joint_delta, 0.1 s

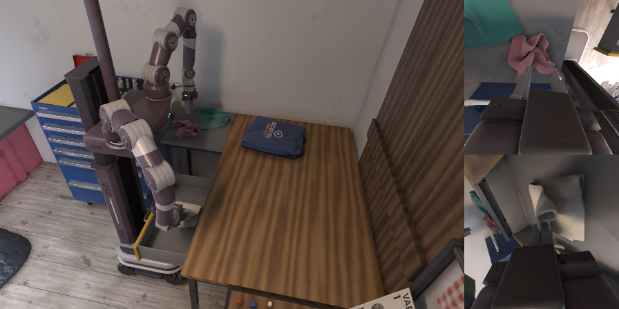R joints 39 90 23 79 -120 -44 76, 265 -181 756, -1 78 -63, 0 -63 -78, 5. L joints 67 31 22 135 -36 -4 -36, 150 378 971, 0 -9 -100, -9 -99 9, 41. Torso joints 839. Base. Camera 641 -1040 1865, -12 76 -64, 98 19 3

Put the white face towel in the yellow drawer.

R520551468452449476542495 L500499501499501500500500 B500500500
